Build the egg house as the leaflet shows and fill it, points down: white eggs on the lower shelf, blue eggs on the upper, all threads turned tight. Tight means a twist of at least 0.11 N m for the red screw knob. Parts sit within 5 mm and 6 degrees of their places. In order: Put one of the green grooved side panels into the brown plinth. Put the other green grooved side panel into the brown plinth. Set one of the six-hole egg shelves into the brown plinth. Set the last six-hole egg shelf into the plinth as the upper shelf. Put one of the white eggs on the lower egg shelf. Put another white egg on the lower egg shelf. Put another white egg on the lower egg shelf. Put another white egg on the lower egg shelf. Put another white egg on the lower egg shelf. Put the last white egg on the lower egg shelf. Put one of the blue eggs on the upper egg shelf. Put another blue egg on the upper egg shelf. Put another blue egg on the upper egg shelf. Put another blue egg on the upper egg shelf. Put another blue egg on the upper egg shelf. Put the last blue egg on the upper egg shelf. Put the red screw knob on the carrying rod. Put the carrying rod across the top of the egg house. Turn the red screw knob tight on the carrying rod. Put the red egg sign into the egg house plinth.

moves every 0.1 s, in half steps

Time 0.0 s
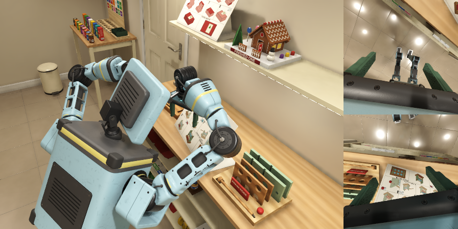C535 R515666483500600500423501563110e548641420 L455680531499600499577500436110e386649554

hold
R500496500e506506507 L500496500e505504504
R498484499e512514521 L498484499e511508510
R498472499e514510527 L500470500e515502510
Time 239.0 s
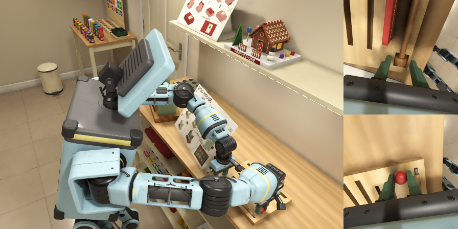C535 R596734418501600500414500449027e534657378 L560738463499600500413499451042e516655518

R498434502502498500500e498456486 L500500502500500502460
R497414504505492497500e496442475 L500498500500500500460
R490420513512478490500 L500498500500500500471
R481438519521464483500
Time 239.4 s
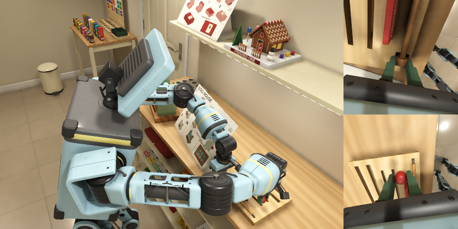C535 R595718420506600506421509440027e533647372 L560738463499600501413499451024e516655518

R478450523526454477500
R476454527528450476500 L500496498
R472460528526448473500e472494429 L500484500
R468460528524450471500e469496433 L500466500
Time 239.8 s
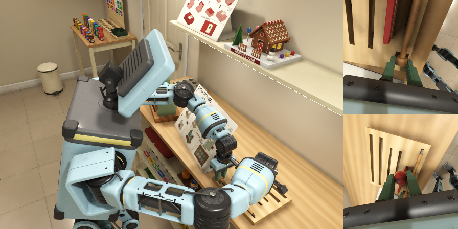C535 R589708426517594531453535419027e528644355 L560736463499600501413499451024e516654519

R464462525523450469500 L500438502
R462462525521450465500 L495414507500498498500
R458464524518452462500 L480410525501494496500e490434541
R456464526516456460500 L467416546499490496500e480428566
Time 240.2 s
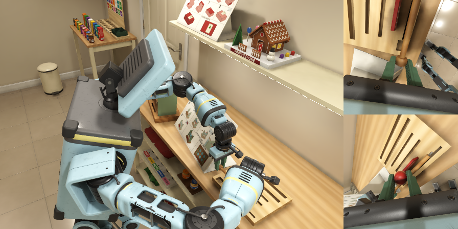C535 R580700431526581553497555417027e521646342 L558718466501600501414501448024e515643524

R453462530515458456500 L457420562499486494500
R453464532511460453500 L449426571499484492500
R453462534511462451500e474504470 L449426573499484492500
R455464532509464453500 L453426574501486492500
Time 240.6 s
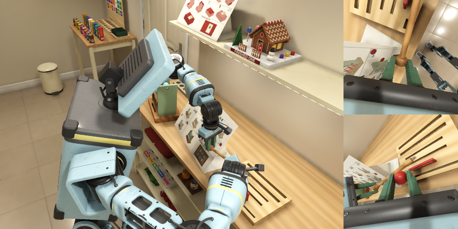C535 R569691438534564569541556428027e515648333 L547701481508600501421507439024e506629543

R462470527508472461500 L464426578502490488500
R473480518506482473500 L480430582505496482500e437454572
R486490510502490486500 L497428589507502479500
L509428592507506477500
